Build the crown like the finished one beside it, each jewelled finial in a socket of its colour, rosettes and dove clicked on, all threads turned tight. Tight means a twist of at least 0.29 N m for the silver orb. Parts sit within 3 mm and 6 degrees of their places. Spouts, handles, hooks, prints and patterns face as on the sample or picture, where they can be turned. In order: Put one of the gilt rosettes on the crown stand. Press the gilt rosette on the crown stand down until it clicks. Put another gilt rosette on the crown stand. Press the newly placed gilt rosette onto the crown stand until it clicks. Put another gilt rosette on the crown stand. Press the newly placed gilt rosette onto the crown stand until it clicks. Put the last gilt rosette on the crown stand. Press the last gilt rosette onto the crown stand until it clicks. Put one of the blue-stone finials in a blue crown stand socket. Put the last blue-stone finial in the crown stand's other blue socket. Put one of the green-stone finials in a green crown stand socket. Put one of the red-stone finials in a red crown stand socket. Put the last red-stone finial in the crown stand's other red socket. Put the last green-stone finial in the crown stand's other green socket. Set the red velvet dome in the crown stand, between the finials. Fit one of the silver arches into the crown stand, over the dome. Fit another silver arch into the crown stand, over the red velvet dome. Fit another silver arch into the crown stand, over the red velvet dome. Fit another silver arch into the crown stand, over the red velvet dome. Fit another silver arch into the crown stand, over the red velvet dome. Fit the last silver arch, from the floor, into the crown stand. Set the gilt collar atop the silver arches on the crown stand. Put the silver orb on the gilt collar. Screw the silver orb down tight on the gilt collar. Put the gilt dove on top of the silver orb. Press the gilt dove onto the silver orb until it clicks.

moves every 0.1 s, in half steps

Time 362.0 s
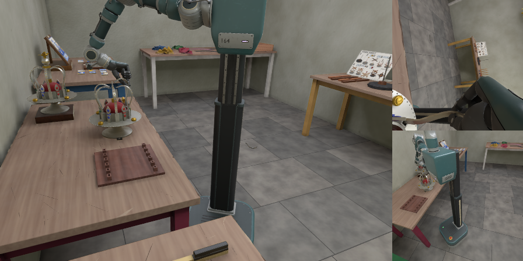C524 R414589584552582476555490583000t517538624i517553626m506545563r490543556l478542551e424482574

R504500497496488502500i501489496
R502502498
R500504498
R502504498
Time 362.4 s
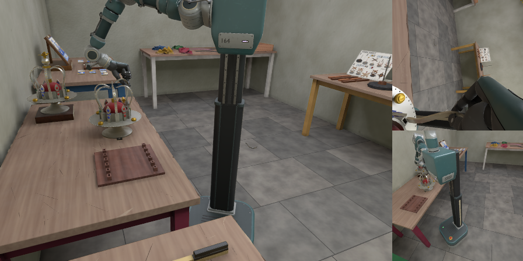C524 R414589584553582477549492587000t517538624i516553626m506545563r490543556l478542551e424481574

R502504498
R502504498
R502498498
hold
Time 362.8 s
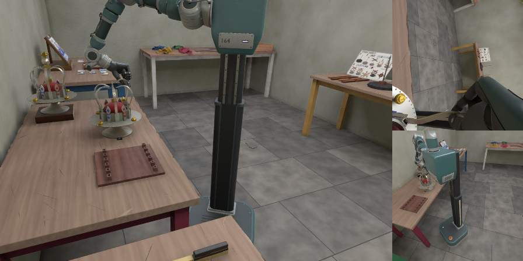C524 R414590584553582477549492587000t516538624i516553626m506545563r490543556l478542551e424482574

hold
hold
hold
hold
R502500498
